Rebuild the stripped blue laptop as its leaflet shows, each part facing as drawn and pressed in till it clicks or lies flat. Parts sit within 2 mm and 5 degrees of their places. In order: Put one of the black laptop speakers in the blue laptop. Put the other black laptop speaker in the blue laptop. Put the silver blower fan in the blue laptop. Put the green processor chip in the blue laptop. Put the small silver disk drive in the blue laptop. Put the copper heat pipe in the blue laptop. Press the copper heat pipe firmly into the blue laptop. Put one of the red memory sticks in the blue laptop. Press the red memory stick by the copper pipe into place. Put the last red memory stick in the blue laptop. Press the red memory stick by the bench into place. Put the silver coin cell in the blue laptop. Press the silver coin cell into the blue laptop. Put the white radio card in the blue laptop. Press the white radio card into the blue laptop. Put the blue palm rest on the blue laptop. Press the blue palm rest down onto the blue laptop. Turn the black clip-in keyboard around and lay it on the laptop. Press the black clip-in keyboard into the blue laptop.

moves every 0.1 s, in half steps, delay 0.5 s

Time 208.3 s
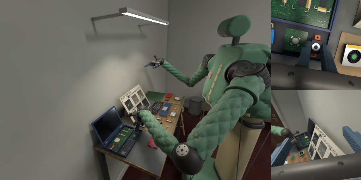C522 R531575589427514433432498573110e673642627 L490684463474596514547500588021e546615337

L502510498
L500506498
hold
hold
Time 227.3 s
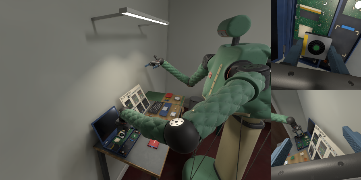C522 R531575589427514433432498573110e673642627 L458674435483598505588518456053e535580332

L502526498
L504508499
hold
hold
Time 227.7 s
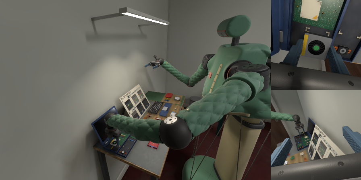C522 R531575589427514433432498573110e673642626 L447682424500600500589500454053e532582338

L500502498
L500506498
L502508498500500498500
L502510498
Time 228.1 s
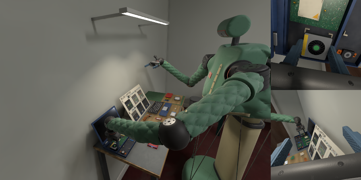C522 R531575589427514433432498573110e673642626 L447687423500600500589500455053e532586340

L502512498e493508519
L502510498
L500504498
hold
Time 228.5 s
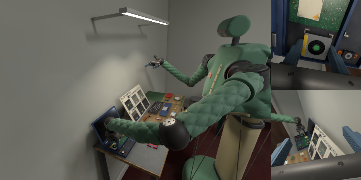C522 R531575589427514433432498573110e673642626 L447688423500600500589500455053e532586341

hold
hold
L500500498500500500510
L500498500500500500505
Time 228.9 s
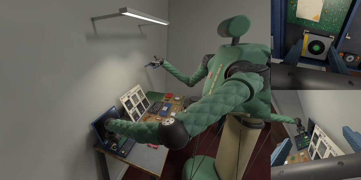C522 R531575589427514433432498573110e673642627 L447690423500600500589500454053e531587341

hold
hold
L502496498
hold
hold
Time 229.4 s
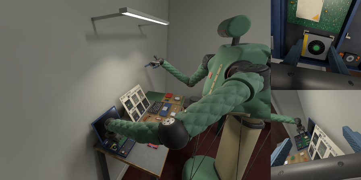C522 R531575589427514433432498573110e673642627 L447690423500600500589500454053e531587342

hold
hold
hold
L502470498
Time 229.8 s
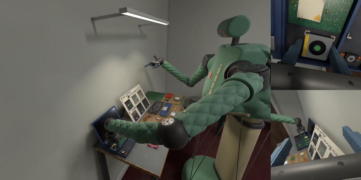C522 R531575589427514433432498573110e673642627 L446691423501600500589499454058e531587342

L504442499502498500489
L515426506502492502500
L532430515503484507500
L548450528504476511500
L559476535506468513500
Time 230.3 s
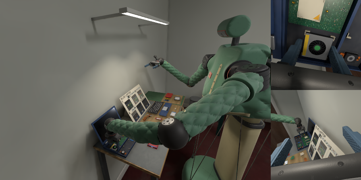C522 R531575589427514433432498573110e673642627 L447690424501600500589499454058e531587342

L567490541508466513500
L567492541508464513500
L565492538510466514500
L568492543512464514500e505510497
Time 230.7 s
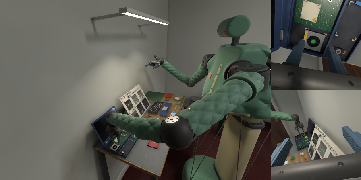C522 R531575589427514433432498573110e673642627 L451675426497600501592504462047e533580336

L567492541512464512500
L567492541513466510500
L569496541513464508500
L571498541513464506500
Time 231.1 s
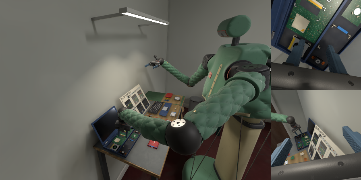C522 R531575589427514433432498573110e673642627 L464673435486599504598515487047e536580330

L572498543516464502500
L570500543516464500500
L570502543516464498500
L572502543517464496500e496534524
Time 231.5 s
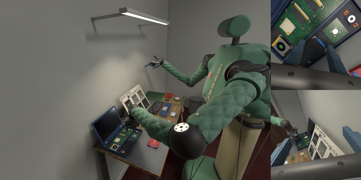C522 R531575589427514433432498573110e673642627 L479672445475597508596524515047e538582328

L572504543515466494500e496536526
L570504543515466492500
L572508543516464490500
L570506543514464490500
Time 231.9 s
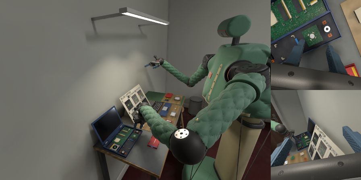C522 R531575589427514433432498573110e673642627 L493672454471595511588522543047e540590329

L569508541513468492500
L561514538513470494500
L543528523509480495500e504538525
L521536511504490499500
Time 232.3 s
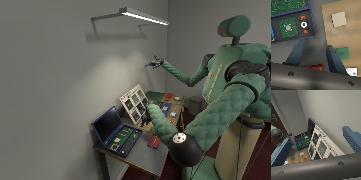C522 R531575589427514433432498573110e673642627 L508674464472595514574512566047e540598332

L508526501
L504508499
hold
hold
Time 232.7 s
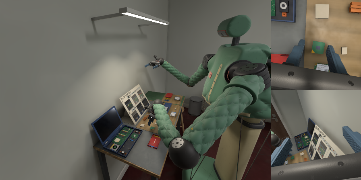C522 R531575589427514433432498573110e673642627 L522677473473595517557501582047e542609338

L502506498
L500514498500498500500
L501522496
L503526496
L502522498
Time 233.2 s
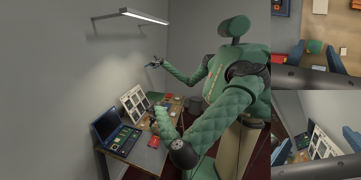C522 R531575589427514433432498573110e673642627 L523681474473595517555500584047e542612339

L502514500
L502508498
L502504498
L500500498
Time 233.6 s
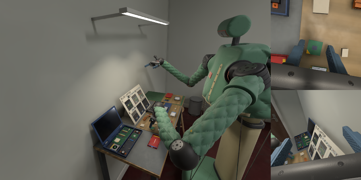C522 R531575589427514433432498573110e673642627 L523685474473595517554500584047e543614340

hold
L500498498500500500482
hold
hold
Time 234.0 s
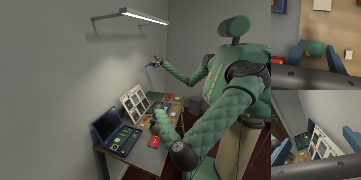C522 R531575589427514433432498573110e673642627 L523689474473595517554500584047e544616340

hold
hold
hold
L502472498502500500490
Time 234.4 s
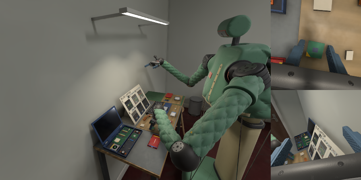C522 R531575589427514433432498573110e673642627 L523689474473595517554500584036e544616340

L499446496e486472498
L481432489500498500500
L457434479498498502500
L430452469495498503500
L409474462495496505500
L401486459497494506500e494472489
